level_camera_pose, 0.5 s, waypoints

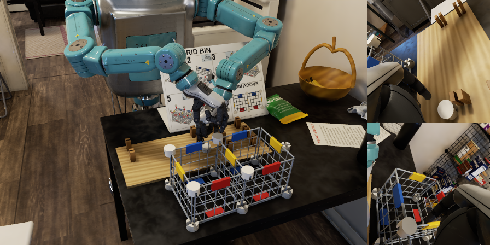R 77 497 751, 4 100 -3, 92 -4 -38, 33, tips 15 14 124, 15 81 125, 6 43 71. L 87 610 867, 13 99 8, 69 -15 71, 34, tips 15 -13 125, 15 -80 125, 6 -43 74. Camera 681, 0 54 84, 100 0 0
R519624438504600497592496462033t500500500i500500500m500500500 L522652467513599508569485571034t500500500i500500500m500500500

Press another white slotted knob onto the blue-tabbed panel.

R511621435503600498592496462033t500499500m500501503 L520656466510599510571486569033i501500500
